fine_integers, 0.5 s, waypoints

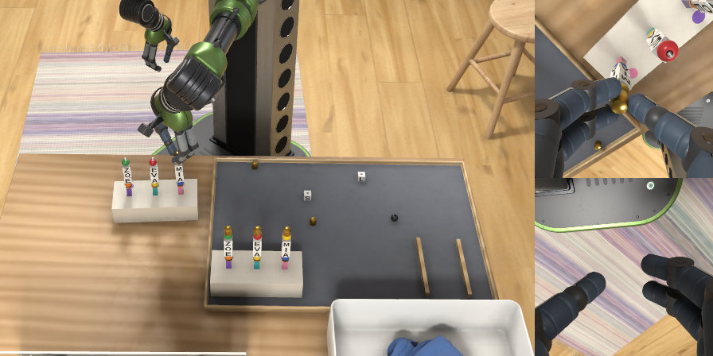R 74 -199 641, 0 -1 -100, 100 0 0, 27, tips 0 -23 145, 12 22 147, -12 22 147. L 563 357 987, 0 0 -100, -10 -100 0, 4, tips 0 11 145, 12 -10 146, -12 -10 146. Base. Camera 1330 1181 2102, -54 -42 -73, -63 78 2
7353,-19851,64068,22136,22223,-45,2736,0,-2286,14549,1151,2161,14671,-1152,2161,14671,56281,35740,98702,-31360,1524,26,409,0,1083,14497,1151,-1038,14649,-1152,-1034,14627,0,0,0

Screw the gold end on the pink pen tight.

7334,-19858,64070,22131,22217,-44,2722,0,-2312,14556,1152,2117,14709,-1151,2117,14709,56468,35777,98823,-30654,-6919,106,1282,0,1490,14514,1151,-1460,14673,-1151,-1431,14631,6,8,1
